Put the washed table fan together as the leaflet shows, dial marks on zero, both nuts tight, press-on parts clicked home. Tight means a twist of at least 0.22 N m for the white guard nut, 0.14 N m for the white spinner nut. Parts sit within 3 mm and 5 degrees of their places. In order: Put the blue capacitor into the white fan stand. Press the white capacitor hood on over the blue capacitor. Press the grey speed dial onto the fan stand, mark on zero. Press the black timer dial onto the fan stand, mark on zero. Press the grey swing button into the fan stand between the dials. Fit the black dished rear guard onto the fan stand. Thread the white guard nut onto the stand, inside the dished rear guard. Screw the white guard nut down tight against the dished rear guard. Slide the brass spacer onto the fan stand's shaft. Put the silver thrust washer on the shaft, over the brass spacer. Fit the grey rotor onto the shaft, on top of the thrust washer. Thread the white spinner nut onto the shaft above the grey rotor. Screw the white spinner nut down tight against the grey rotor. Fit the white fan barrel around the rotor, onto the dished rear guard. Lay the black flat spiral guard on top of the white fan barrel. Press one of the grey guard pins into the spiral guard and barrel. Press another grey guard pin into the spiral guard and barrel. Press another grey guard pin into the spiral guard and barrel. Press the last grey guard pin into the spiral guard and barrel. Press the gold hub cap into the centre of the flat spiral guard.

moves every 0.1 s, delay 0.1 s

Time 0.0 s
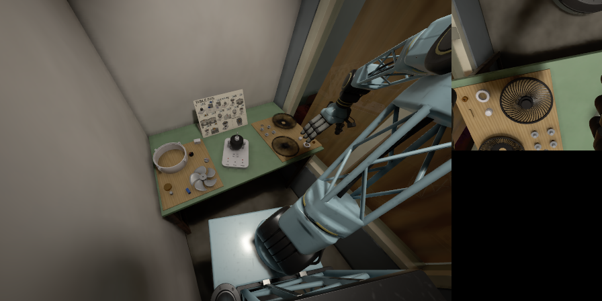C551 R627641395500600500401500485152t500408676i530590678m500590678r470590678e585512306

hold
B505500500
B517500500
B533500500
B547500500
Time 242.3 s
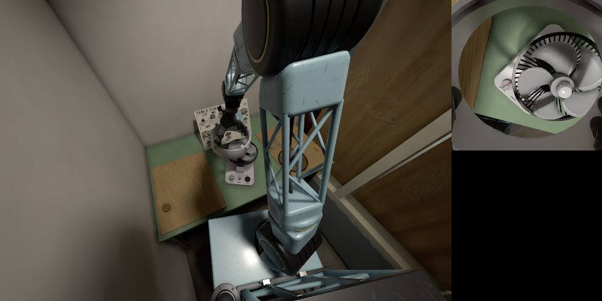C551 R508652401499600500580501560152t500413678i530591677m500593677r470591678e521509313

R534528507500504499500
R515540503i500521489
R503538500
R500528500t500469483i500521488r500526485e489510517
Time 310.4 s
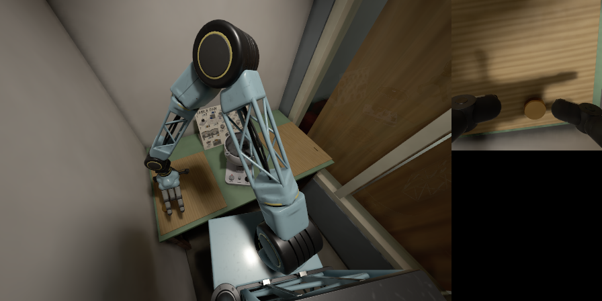C551 R427695338502600494525493404052t500461661i530625657m500536663r470622659e499533344

R458529471
R467533478
R481531487
R493526495
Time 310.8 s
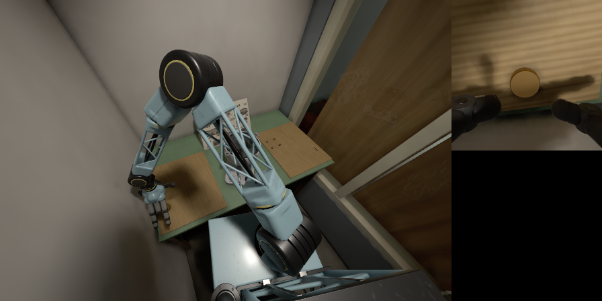C551 R411707327503600494525493403052t500461661i530625657m500536663r470622659e479544342

R501515500
hold
hold
hold
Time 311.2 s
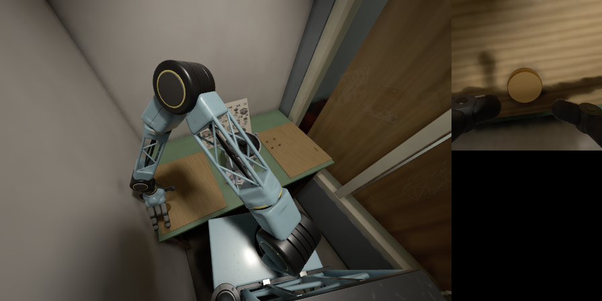C551 R410713327502600494525494403052t500461661i530625657m500536663r470622659e473548342

hold
R500510500
R501520499
R501523499
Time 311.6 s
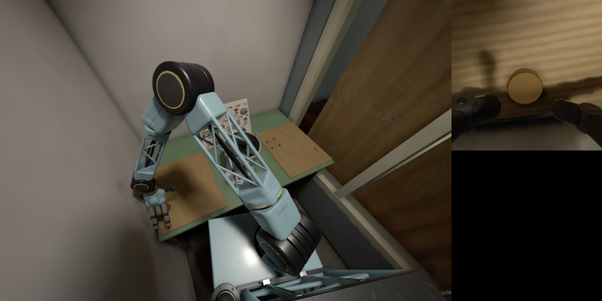C551 R410715326502600494525494403052t500461661i530625657m500536663r470622659e473549343

R500518501
R500513500
R500511500
R500507500
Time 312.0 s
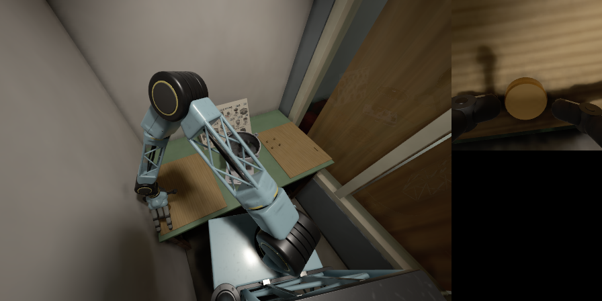C551 R410723326502600494525493403052t500461661i530625657m500536663r470622659e468554343

hold
hold
Rt500502497m500498497r500503497
Rt500506497m500495497
Rt500509497m500492498
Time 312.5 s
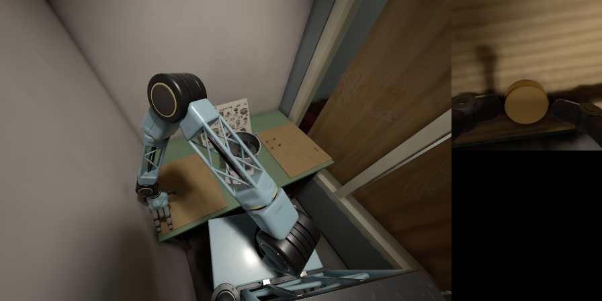C551 R410724326502600494525494403049t500462660i530625657m500535661r470622660e467555343

Rt500511499m500490500
Rm500495500
Rt500496501m500498499
Rt500498500i500496504m500492496r500501499
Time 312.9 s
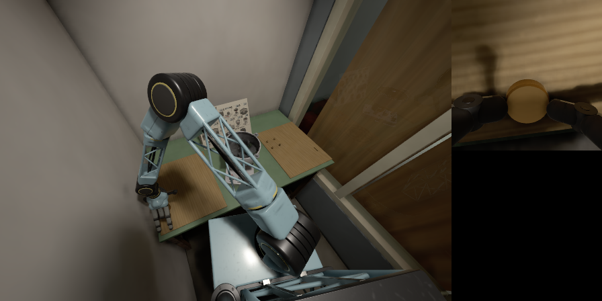C551 R410724327502600494525494403039t500469659i530625657m500531661r470621660e467555343

Rt500502498i500493506m500486493r500497503
Rt500505497i500493506m500487494r500493505
Rt500509496i500492506m500485495r500492506
Rt500510495i500492506r500492506
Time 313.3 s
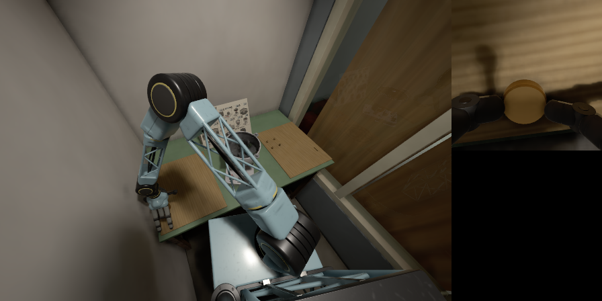C551 R410724326502600494525494403040t500465659i530618662m500528659r470616664e467555343

Ri500492506r500492505
Ri500492505r500492505
Ri500492505
R500497500i500492505r500494504
